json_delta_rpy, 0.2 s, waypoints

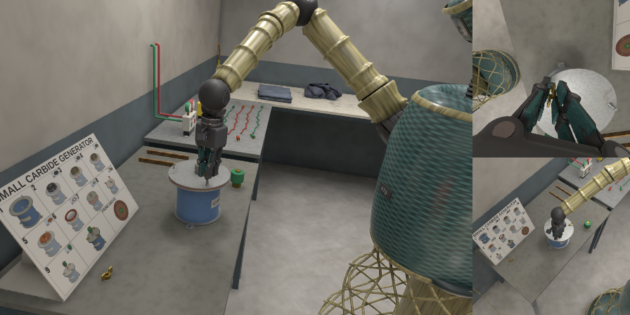R 690 -120 207, 1 0 -100, 78 -63 0, 13. Camera 699 770 660, -9 -91 -41, -99 5 10

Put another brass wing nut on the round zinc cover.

{"arm": {"position": {"x": 0.5, "y": 0.0, "z": -4.5}, "rotation": {"roll": -0.2, "pitch": 0.0, "yaw": 0.0}, "grip": 0.00}}
